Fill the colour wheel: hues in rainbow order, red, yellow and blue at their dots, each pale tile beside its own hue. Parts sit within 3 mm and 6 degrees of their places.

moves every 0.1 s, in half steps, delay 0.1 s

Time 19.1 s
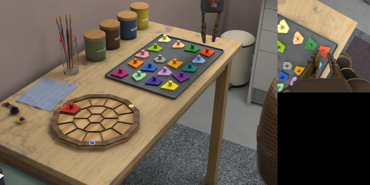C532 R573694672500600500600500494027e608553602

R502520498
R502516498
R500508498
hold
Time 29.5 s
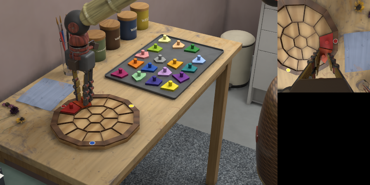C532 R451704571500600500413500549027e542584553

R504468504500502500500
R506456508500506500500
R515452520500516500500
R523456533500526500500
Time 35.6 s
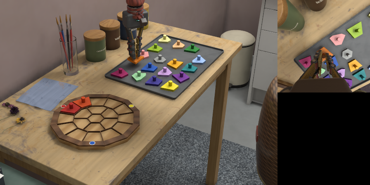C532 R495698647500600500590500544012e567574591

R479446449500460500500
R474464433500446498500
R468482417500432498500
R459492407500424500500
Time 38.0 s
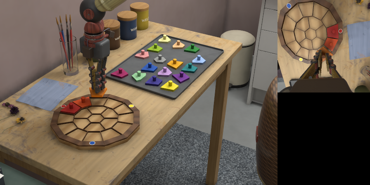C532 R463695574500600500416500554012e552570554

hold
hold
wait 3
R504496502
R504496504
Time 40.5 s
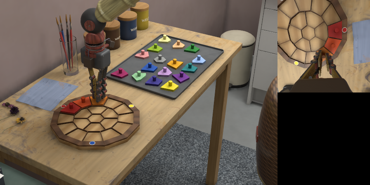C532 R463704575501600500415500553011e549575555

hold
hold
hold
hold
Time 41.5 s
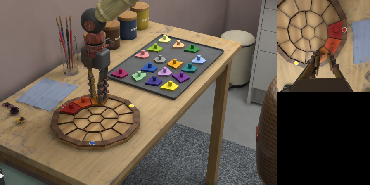C532 R463704575500600500415500553027e549574555

R510458506500504500500
R521454517500512500500
R533456531500520500500
R551470551498530500500
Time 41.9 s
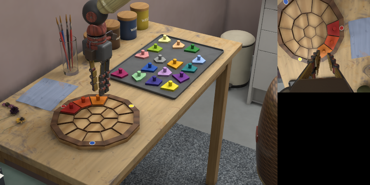C532 R466696577500600501418500557027e552570555

R566482564498540500500
R582492582500550500500
R593494591500558500500
R601498597500564500500
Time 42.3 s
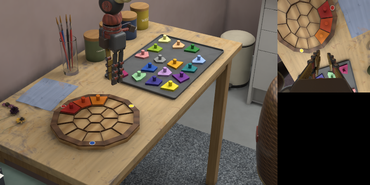C532 R479693590500600500438500579027e559562561

R603498601500566500500
R605498601500566498500
R605496601500566498500
R605496601500566498500
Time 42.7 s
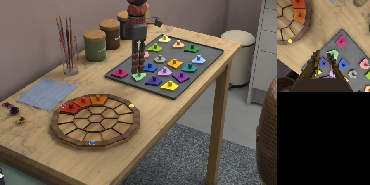C532 R500693610500600500480500598027e570557571

R605496601502564500500
R603496597502564500500
R599496593502562498500
R588498583500556498500
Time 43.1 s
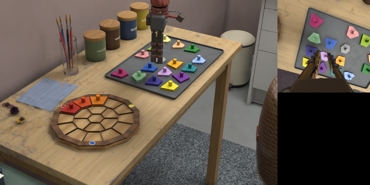C532 R520693631499600500525500597027e581553580

R574498572500546498500
R558496554502536498500
R543496537502526498500
R525502519502516500500
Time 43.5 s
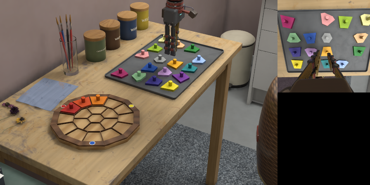C532 R534693645500600500553500585027e588553588

R512508510
R506516502500502500500
R502520500
R502520498
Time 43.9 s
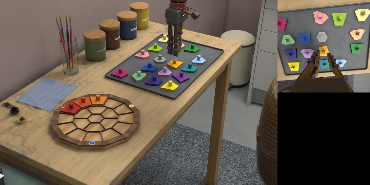C532 R537696647500600500557501582027e589554590

R500516498502500500500
R502508498
hold
R502496498
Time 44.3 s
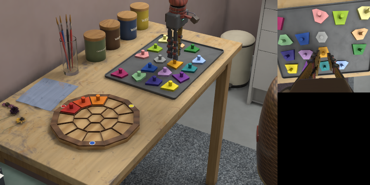C532 R536700647500600500557500582027e588556591

hold
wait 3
R500496496
R500496494
hold
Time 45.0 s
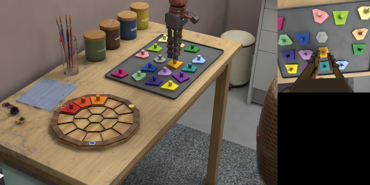C532 R536700647500600500557500582027e588556591

hold
hold
R502506498
R502516498
R502526498
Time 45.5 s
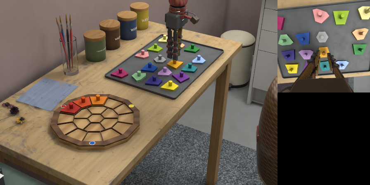C532 R536700646500600500557500582027e588556591

R500524498
R502520498
R502510498
hold
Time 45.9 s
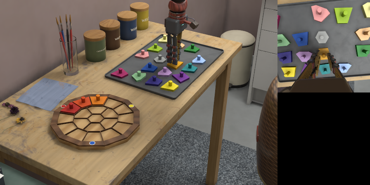C532 R536705646500600500557500582027e586559593

hold
R502498496500500500473
hold
hold
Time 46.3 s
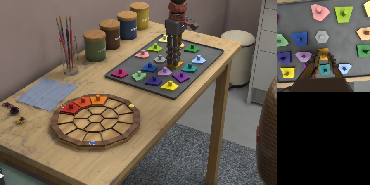C532 R536706646500600500557500582027e586560593

hold
hold
hold
hold
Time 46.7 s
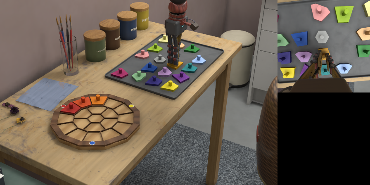C532 R536706646500600500557500582012e586560593

hold
hold
hold
R502488498
R500478498
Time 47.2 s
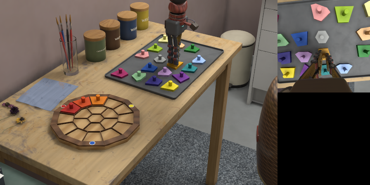C532 R536706646500600500557500582012e586560593

R498458496500498500500
R496440490500496500500
R487428480500490500500
R477430465500480500500
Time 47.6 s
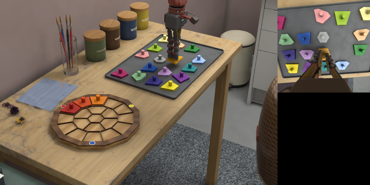C532 R535698645500600500556500583012e587556590

R460448447500470500500
R448466431500460498500
R436486416500450498500
R425492406500442500500
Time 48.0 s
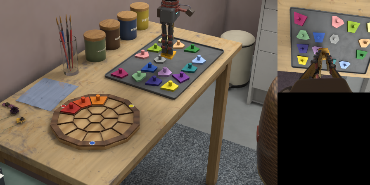C532 R527689635501600501535499593012e587550583

R421496396498436500500
R419496392498434502500
R419496390500434502500
R419498390500434502500
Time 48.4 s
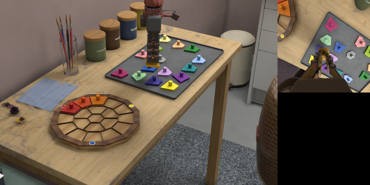C532 R511689614501600500492500600012e580550573

R417496392500434500500
R417498394498434500500
R417496396498436502500
R423496398498438502500
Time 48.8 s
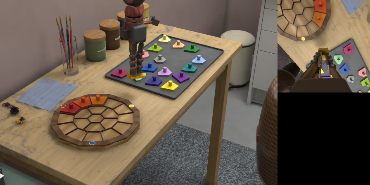C532 R494689593501600501449500586012e571553563

R431496410500444502500
R442496424500452500500
R456496443498464502500
R469498459498474502500
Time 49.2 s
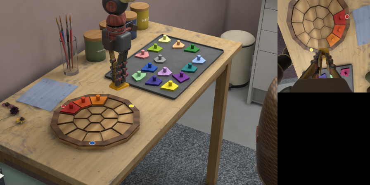C532 R480689576501600501421500561012e563557555

R483504476498484502500
R492508488500492500500
R498514498
R502518500
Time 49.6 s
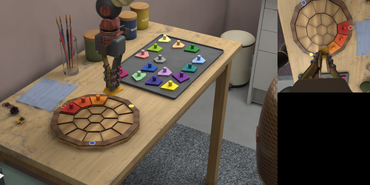C532 R476690571500600501415500553012e560559552

R504522502
R504520502
R502510502
hold
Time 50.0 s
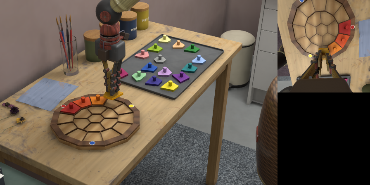C532 R476695571500600501415500553012e559561552

hold
hold
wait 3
R504498502
R504498504
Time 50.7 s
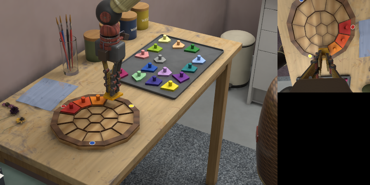C532 R476695571500600501415500553012e559562552

hold
hold
hold
R502506502500498500500
R502518502
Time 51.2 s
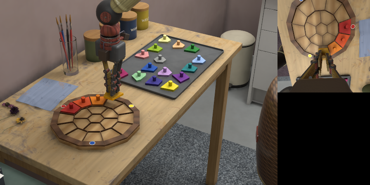C532 R476695571500600501415500553012e559562552

R502528502
R502528502
R502524502500498502500
R504518500
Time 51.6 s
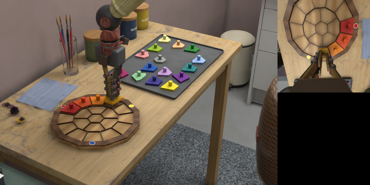C532 R476700572501600501415500552012e557565553

R504512500
R504508500
R504506502
hold
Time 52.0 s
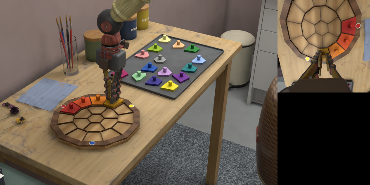C532 R476703571499600501414499551012e556566553

hold
R504498502
R504492500
R504494498
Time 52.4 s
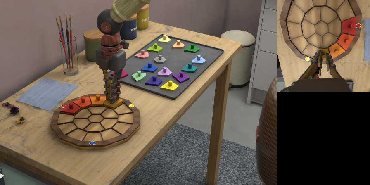C532 R476703571500600501414499551012e556566553

R502496496500498500500
R504500498
R506498500500502500500
R506498502498504500500
